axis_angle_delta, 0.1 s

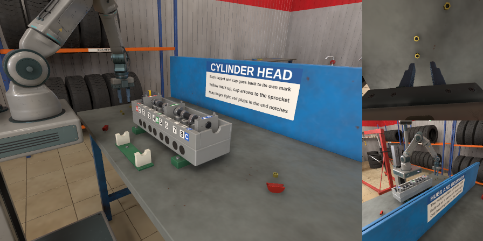R 448 226 881, 1 0 -100, 100 -5 1, 32. Base. Camera 78 -841 1156, 54 77 -34, 82 -57 -1

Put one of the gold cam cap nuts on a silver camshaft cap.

position: -0.5 4.1 -2.4; rotation: 0.28 -0.02 -0.96 0.3
base: 0.0 0.0 0.0
